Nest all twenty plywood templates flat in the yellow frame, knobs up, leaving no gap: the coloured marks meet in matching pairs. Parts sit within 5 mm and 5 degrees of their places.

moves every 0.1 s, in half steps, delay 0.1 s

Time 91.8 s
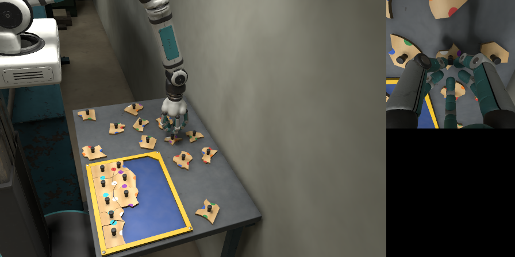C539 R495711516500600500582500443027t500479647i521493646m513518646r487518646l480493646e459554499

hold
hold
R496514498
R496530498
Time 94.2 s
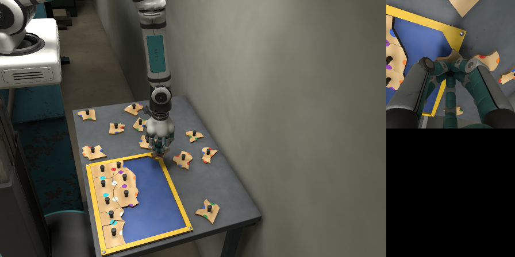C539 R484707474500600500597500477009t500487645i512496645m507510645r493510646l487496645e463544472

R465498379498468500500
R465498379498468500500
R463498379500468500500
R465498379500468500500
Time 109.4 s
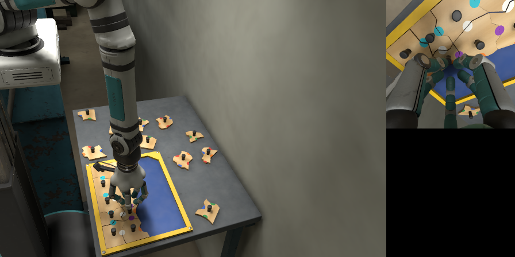C539 R466710420500600500590500543026t500479646i520494646m512517646r488517646l480494646e455546426

R459500623500478500500
R459500623500476500500
R459500623502476500500
R459498623502476500500
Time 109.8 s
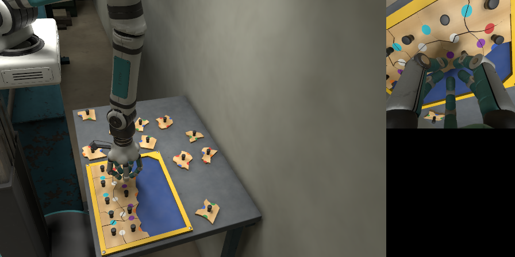C539 R457710447500600499581501558027t500479647i520494646m513517647r488517646l480494646e462545447

R461498622502476500500
R461498622502476500500
R461500622502476500500
R461500620502478500500
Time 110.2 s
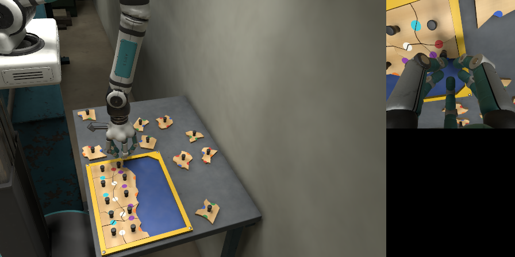C539 R449710474500600499569501572027t500479647i520494646m513517647r488517646l480494646e463546477

R463500620502478500500
R463498620504476500500
R463498620504476500500
R466500616502478500500
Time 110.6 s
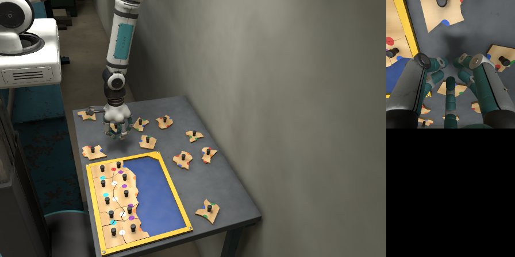C539 R441710501500600499556501583027t500479647i520494646m513517647r488517646l480494646e451546508

R468502608502480500500
R476502582502484500500
R484504555502488500500
R494502526
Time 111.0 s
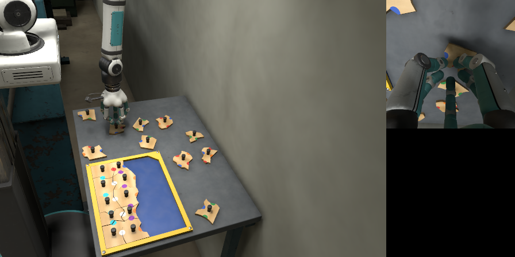C539 R433710523501600499543501590027t500479647i520494646m513517647r488517646l480494646e435546526

hold
hold
hold
hold
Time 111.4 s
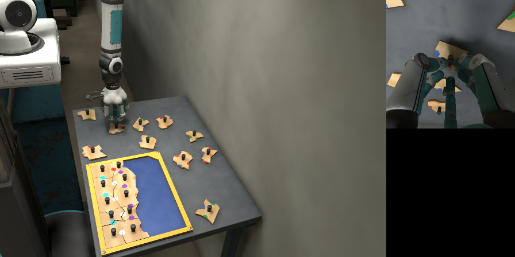C539 R433711527500600500540500592027t500479647i520494646m513517647r488517646l480494646e433546528

hold
hold
R502498496
hold
hold
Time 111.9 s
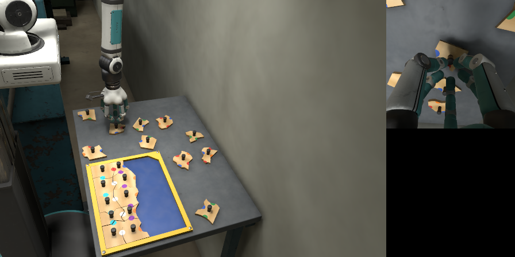C539 R433711527500600500540500592027t500479647i520494646m513517647r488517646l480494646e434546528

hold
R498516498
R498532498
R498536496
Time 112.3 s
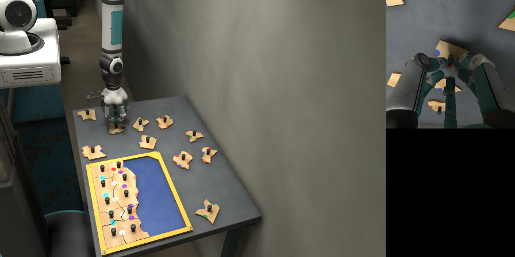C539 R433712527500600500540500592027t500479647i520494646m513517647r488517646l480494646e434548528

R498532496t500502500m499498500r501499500l501500500
R498522496t500505500i496501500m497496500r503496500l504501500
R498512498t500505500m497496500
R500504498t500505500m497496500r503496500l504501500
